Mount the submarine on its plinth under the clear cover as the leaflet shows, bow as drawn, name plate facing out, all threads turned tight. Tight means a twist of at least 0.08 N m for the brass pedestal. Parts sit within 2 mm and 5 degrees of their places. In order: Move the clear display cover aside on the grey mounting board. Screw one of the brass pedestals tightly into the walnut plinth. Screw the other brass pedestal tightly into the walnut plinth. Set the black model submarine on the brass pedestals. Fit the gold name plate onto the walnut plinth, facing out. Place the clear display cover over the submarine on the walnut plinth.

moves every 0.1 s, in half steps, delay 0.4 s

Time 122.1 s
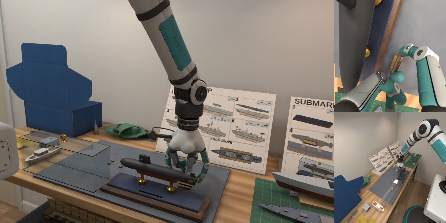C515 R518591411500600499585501552107t500529599i541485649m567592632r475533649l515505618e467453369

R440416453511500492500
R440448450510502493500
R441492451509502494500
R461550468509500494500
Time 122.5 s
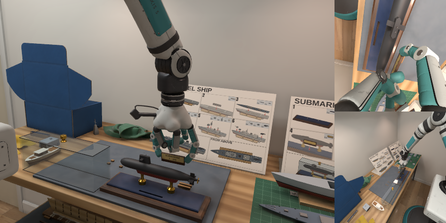C515 R507571403505600506585492552107t500528600i541485649m567592632r475533649l515505617e454435358

R485590487507500496500
R499602496
R501592499
R500572500
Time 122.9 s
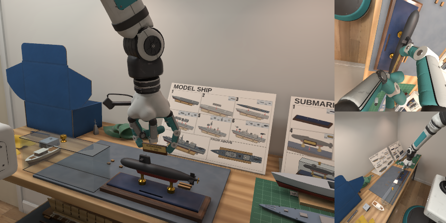C515 R494567393512598515585482550107t500529600i541485649m567592632r475533649l515505618e439424345

R499550499
R499526496
hold
hold
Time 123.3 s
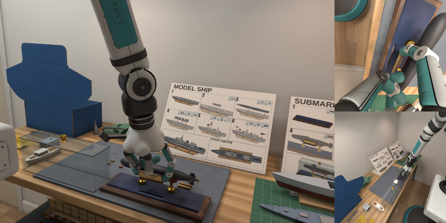C515 R494587393512598516585482549107t500529599i541485649m567592632r475533649l515505618e452433356

hold
R501502501
R501504501500498500500
R503506500
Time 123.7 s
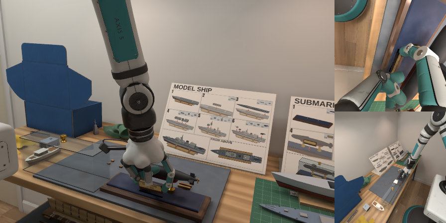C515 R494590392512598516585481549107t500528600i541485649m567592632r475533649l515505618e455435357

R501506499
R499504496
R497502494
R497502494
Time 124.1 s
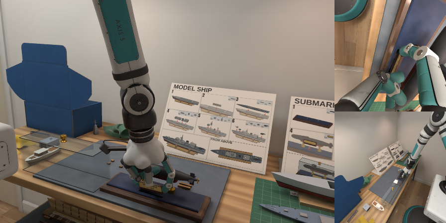C515 R494591393512598516585481550107t500529599i541485649m567592632r475533649l515505618e455436358

R497500494
R496500496
R496500496
R497500497499500501500
